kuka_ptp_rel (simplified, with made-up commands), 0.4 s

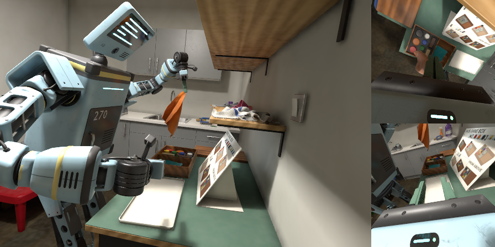R joints 49 64 -48 97 -30 68 -94, 407 -229 1021, -9 98 -17, 100 9 1, 39. L joints 133 77 -78 108 -76 114 50, 374 431 1270, 23 -3 -97, 24 -97 9, 2. Torso joints 488. Base. Camera 613 -847 1259, -17 97 -15, 98 18 9

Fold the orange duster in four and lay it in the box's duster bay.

R: PTP_REL {A1 0.15, A2 0.16, A3 0.13, A4 0.28, A5 0.05, A6 -0.09, A7 0.12}
L: PTP_REL {A1 1.06, A2 -4.56, A3 -2.00, A4 6.19, A5 4.42, A6 -4.78, A7 16.22}
L: GRIP(5.5)
SET_torso({t1 -1.1})
